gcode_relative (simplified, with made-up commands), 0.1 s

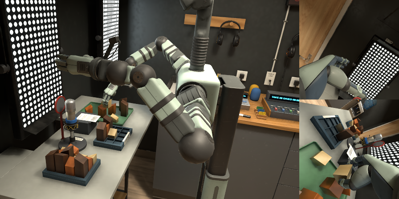R 513 -256 117, 30 -8 -95, 27 96 0, 33, tips 13 16 105, 20 62 105, 5 61 105, -8 35 48. L 472 309 515, 45 -89 -9, -90 -44 -4, 81, tips 13 10 103, 18 -89 104, 3 -89 105, -11 -90 102. Base. Camera 174 1060 710, 6 -92 -38, -99 -10 7

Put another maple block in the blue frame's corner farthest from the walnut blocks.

T1 G91 G1 X-16.0 Y15.9 Z-4.4 A0.2 B0.4 C0.8 S18.6
